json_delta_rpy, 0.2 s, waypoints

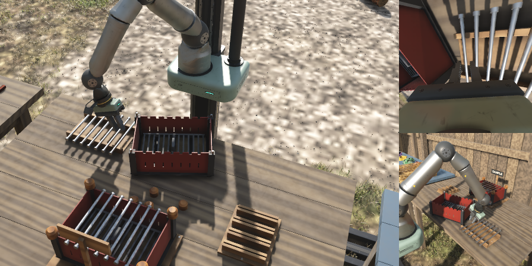R 482 -130 67, 0 39 -92, 1 -92 -39, 21. Base. Camera 1508 587 1189, -69 -26 -68, -38 93 3

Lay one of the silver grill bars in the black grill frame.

{"arm": {"position": {"x": 0.6, "y": 5.1, "z": -13.0}}, "base": {"forward": 0.0, "left": 0.2, "turn_left": 0.0}}
